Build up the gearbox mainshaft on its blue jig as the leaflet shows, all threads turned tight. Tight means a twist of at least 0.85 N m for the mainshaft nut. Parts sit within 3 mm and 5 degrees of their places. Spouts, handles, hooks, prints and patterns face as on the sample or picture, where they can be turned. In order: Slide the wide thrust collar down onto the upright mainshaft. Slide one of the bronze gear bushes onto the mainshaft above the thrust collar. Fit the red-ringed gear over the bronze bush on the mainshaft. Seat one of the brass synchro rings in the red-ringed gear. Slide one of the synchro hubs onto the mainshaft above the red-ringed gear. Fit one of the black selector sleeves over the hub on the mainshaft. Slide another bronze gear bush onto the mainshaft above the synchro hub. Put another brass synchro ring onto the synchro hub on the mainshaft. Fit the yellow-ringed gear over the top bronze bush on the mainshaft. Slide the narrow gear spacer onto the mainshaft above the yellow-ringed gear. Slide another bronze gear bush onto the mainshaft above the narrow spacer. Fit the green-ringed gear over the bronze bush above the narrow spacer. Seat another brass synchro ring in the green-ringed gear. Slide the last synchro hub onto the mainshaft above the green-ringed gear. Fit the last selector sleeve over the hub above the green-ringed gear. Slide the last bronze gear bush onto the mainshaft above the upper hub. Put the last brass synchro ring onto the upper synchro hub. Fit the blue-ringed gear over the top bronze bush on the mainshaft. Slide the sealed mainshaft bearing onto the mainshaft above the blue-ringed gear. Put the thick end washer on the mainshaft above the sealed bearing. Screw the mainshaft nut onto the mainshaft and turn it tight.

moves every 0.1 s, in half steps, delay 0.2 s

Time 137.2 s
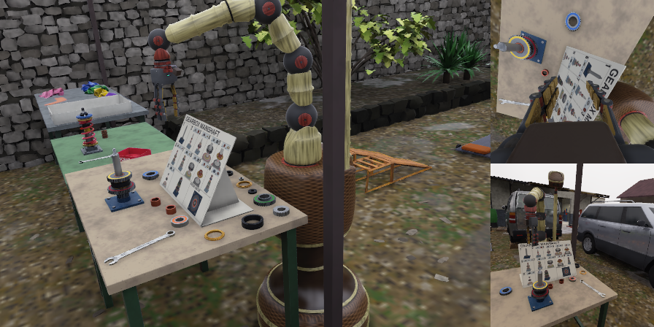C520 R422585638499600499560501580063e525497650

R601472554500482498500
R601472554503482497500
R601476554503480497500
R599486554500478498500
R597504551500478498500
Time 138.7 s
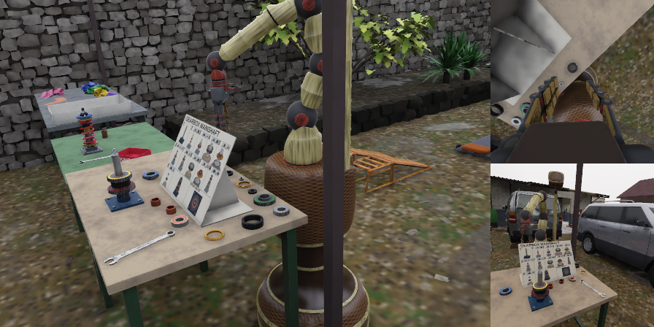C520 R469615664501600500523500597063e560497652

R502608500500492502500
R502600500500492502500
R502576500500494502500
R502550500500496502500e456510507
R502522500e474504505
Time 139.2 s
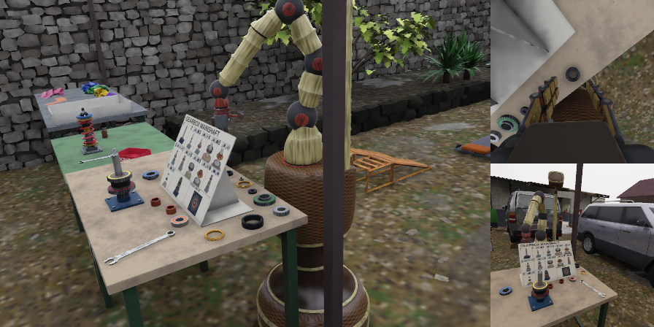C520 R470643664501600500515500599063e542500654

Re489500502
hold
hold
R502498500
hold
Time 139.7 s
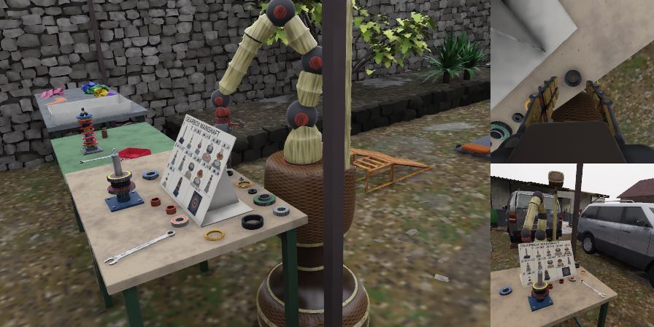C520 R470650664500600499513501599063e536501655

R500500502
hold
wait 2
R502510502
R500522502
R500534502
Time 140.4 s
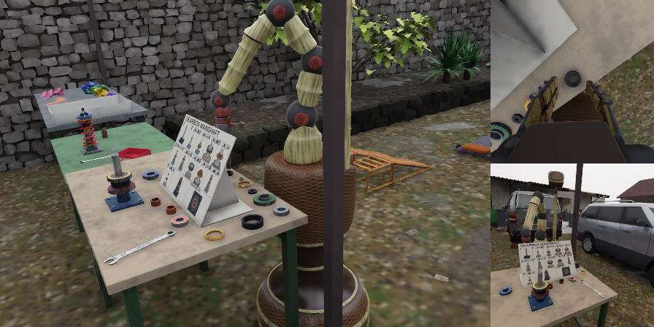C520 R469651664500600499514501599063e535502655

R500534502500500500490
R502530502
R502520500
R502510500
hold
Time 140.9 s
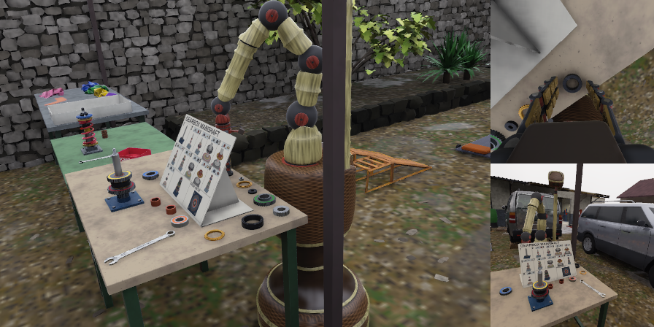C520 R469658664501600499514501599063e528504656

hold
R502496500502500500460
R502496500502500500460
R500496500500500500460
R500498500498500500460
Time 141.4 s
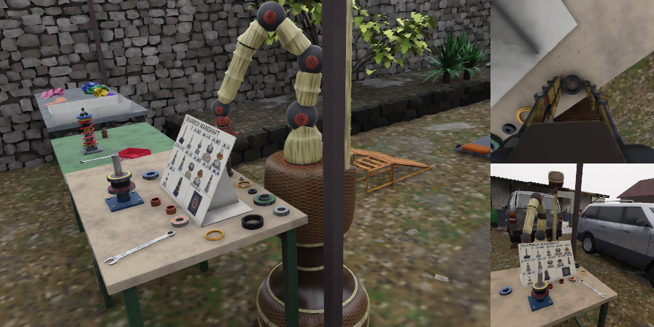C520 R469660664500600499514500599052e527505656

R502498500500500500490
R502498500500500500490
R502498500500500502490
R502498500
hold
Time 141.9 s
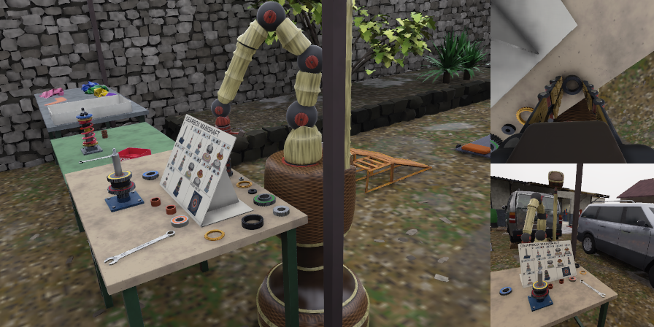C520 R469660664500600500513500599043e526505656

hold
hold
hold
R502478502
R496458507
R482436525
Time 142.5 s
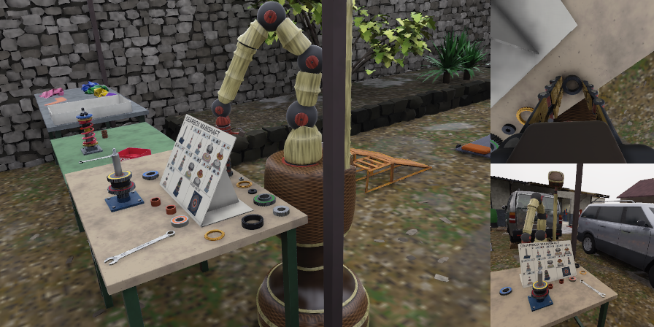C520 R469660664500600500514500599043e527505656

R465430548
R448438571
R437454585
R430462589
R429460585
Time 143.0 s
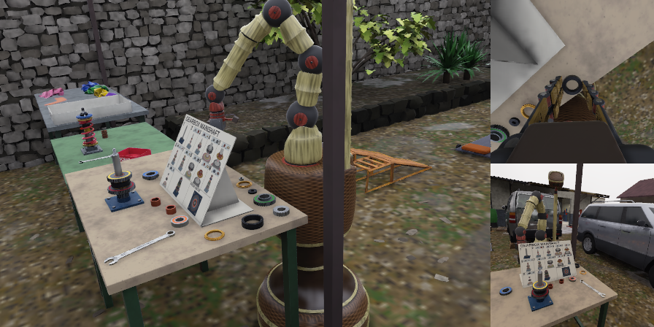C520 R461646675500600499513501599043e532502657

R420456571
R410454548
R401454516
R399456487
R399458464
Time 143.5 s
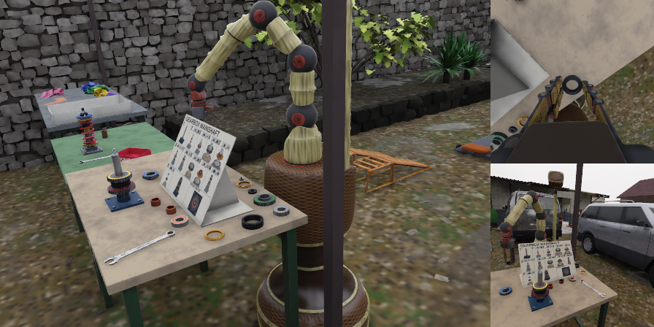C520 R440636692500600499514501599043e520503664

R402458451
R406460443
R409460440
R416460433
R422458424
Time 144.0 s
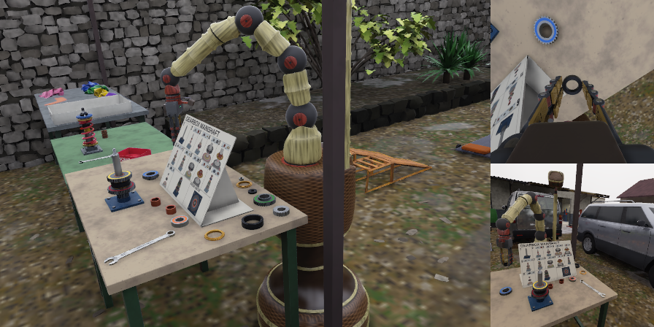C520 R414626681501600500513500599043e506507663

R430458416
R437460409
R444460406
R449460403
R449460401
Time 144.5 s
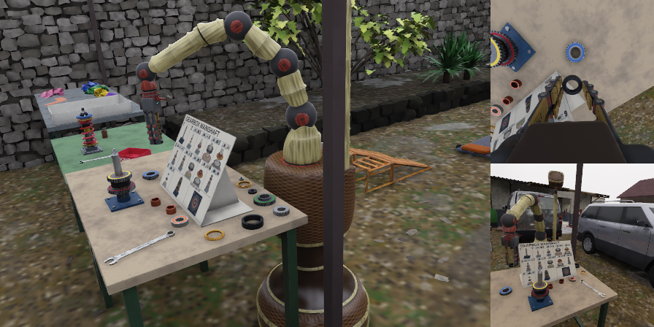C520 R396616660500600500514500599043e495511656

R449460401500500500500
R449460403
R449460403
R449460401
R449460401
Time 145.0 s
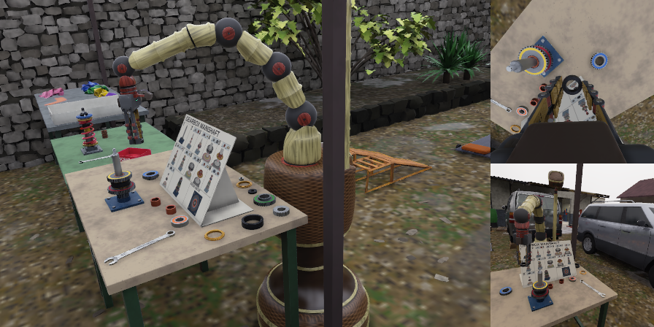C520 R382607635501600501514499599043e486516647

R450462406
R455468415
R470488438
R485510466
R496512489
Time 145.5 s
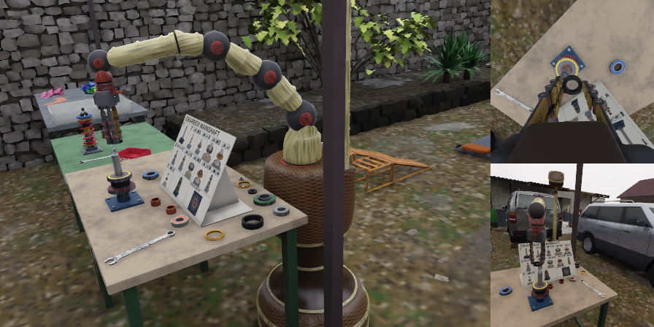C520 R370599612501600500514500599043e473526636

R502502498
R504496501
hold
hold
R502514500
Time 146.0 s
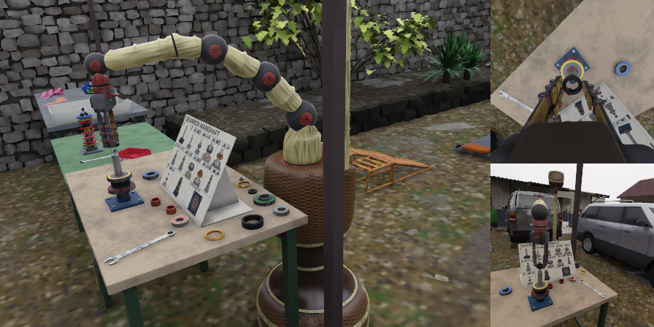C520 R369601609500600500514500599043e471529634

R504530501
R506538499
R504532499
R504532499
R504538501
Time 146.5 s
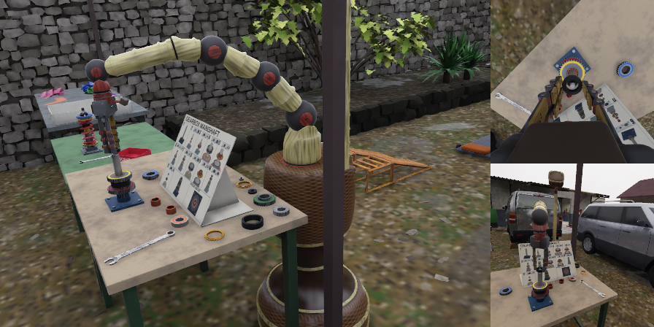C520 R369607609500600500514500599043e471530633

R504556499
R504574499
R504576499
R504566499
R504544499
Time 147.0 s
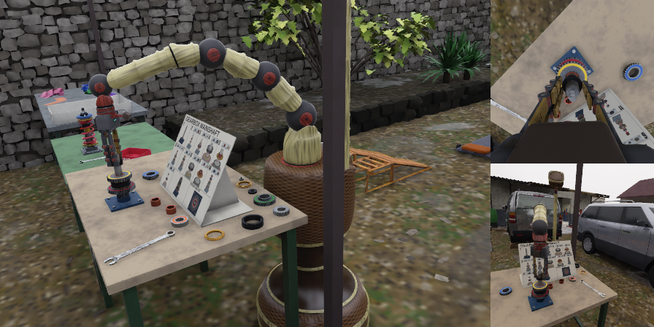C520 R368622609500600500514500599043e470532633

R504526499
R504508499
hold
hold
R504504499500500500514
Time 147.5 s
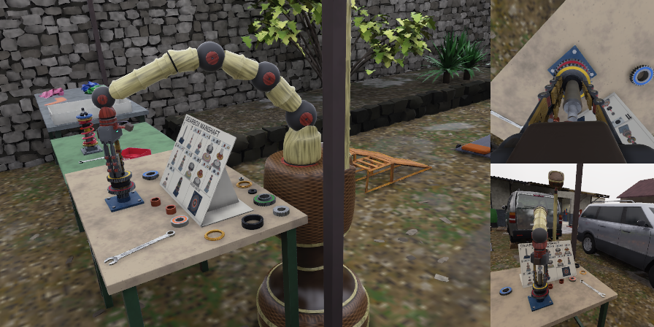C520 R368630609500600500514500599043e468535633

hold
hold
hold
hold
hold
hold
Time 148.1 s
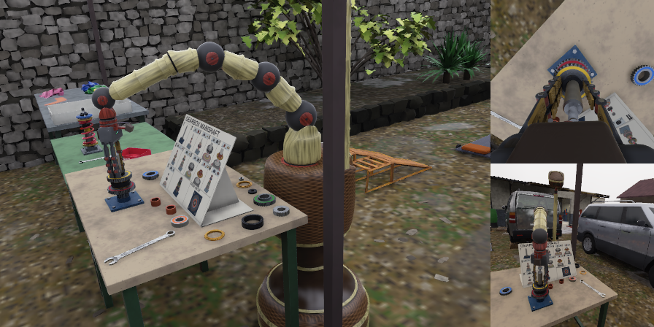C520 R369631608500600500514500599052e468535633

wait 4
R504496501
R504494501
hold
hold
hold
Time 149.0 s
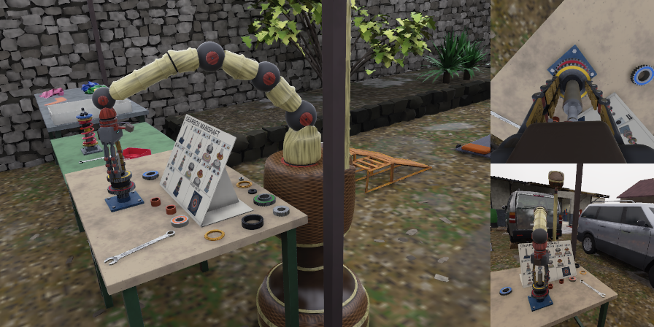C520 R369631609500600500514500599057e468535633

hold
R504480501500498500500
R506464499500496500497
R522446494500492500497
R542450486500488500500
R564478479500480500500
R579518474500476500500
